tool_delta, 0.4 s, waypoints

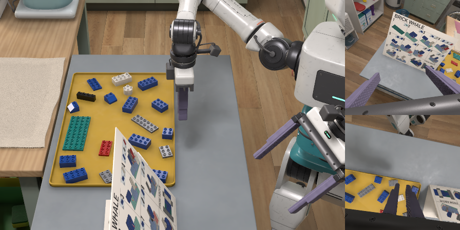R 35 997 1257, 0 100 -1, 5 -1 -100, 18. L 227 862 859, -64 76 -7, -45 -30 84, 128. Base. Camera 1185, 0 62 78, 100 -1 0

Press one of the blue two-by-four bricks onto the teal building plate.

R494424554502499577500 L500500500500500500500 B500500500
